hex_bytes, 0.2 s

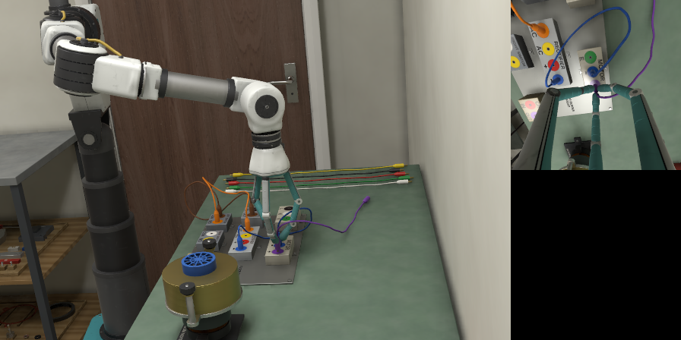R -20 599 1357, 0 100 0, 68 0 -73, 7, tips 0 -10 200, 9 5 200, -8 5 200. Base. Camera 664, -3 31 95, 99 11 0

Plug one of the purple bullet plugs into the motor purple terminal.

8007FD815800800800F5F8008767CC77A7AF7B98867B07B9800800800
